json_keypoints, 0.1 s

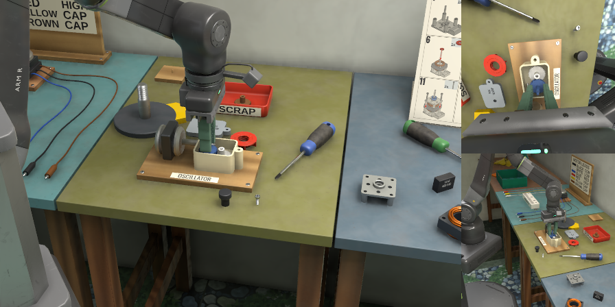R 182 -446 64, 0 0 -100, -75 66 0, 21. Base. Camera -702 -4 700, 73 -40 -56, -49 -87 -1
{"arm": {"points": [182.1, -446.4, 184.4, 197.7, -459.9, 64.4, 167.1, -432.9, 64.4]}, "base": [0.0, 0.0, 0.000]}

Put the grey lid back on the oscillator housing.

{"arm": {"points": [182.7, -446.4, 198.8, 198.3, -459.9, 78.9, 167.8, -433.0, 78.8]}, "base": [0.0, -0.3, 0.000]}
